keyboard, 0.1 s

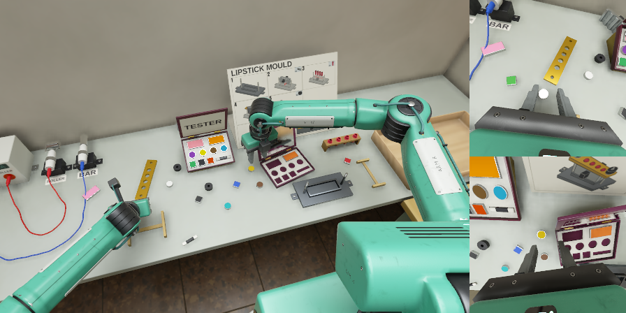R 77 807 614, 0 100 0, 89 0 45, 43. L -322 843 452, -16 76 63, 97 0 24, 38. Base. Camera 886, 0 80 61, 100 0 0

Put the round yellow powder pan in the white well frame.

R> a6 f11 s1 L> f4 s2 i1
